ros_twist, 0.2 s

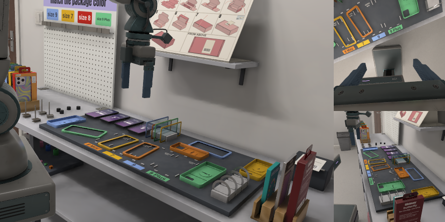R 406 -51 1046, 0 0 -100, 0 -100 0, 110. Base. Camera -24 -800 1223, 57 78 -26, 82 -57 9

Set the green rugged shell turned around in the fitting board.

twist: {linear: {x: -0.002, y: -0.006, z: 0.001}, angular: {x: 0.00, y: 0.00, z: 0.00}}
gripper: {position: 0.110}
cmd_vel: {linear: {x: 0.153, y: -0.005}, angular: {z: -0.35}}
